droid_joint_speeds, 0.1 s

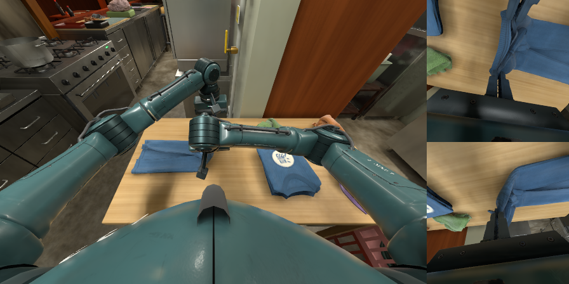R joints 66 12 -80 114 37 -110 86, 421 4 931, 52 -7 -85, -1 100 -9, 4. L joints 70 5 -61 68 63 -103 54, 533 3 933, -1 -7 -100, 0 100 -7, 4. Torso joints 391. Base. Head 0 49. Camera 107 0 1316, 66 0 -75, 0 -100 0

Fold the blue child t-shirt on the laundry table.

[0.06, -0.01, -0.03, -0.01, 0.06, 0.02, 0.04, 1.00, 0.01, 0.00, 0.01, 0.00, 0.01, -0.01, 0.00, 0.95, -0.004, 0.000, 0.000, 0.00, 0.00, 0.00]
